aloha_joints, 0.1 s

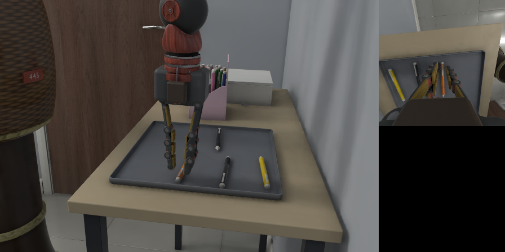R joints 7 48 30 77 0 25 72, 634 -73 48, -1 0 -100, -98 -19 1, 21. Torso joints 420. Base. Camera 893 -656 347, -36 87 -34, 92 39 2
[0.123, 0.837, 0.526, 1.346, 0.005, 0.435, 1.253, 0.16, 0.420, 0.000, 0.000, 0.000]

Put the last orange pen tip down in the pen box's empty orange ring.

[0.123, 0.862, 0.529, 1.330, 0.005, 0.421, 1.254, 0.16, 0.420, 0.000, 0.000, 0.000]
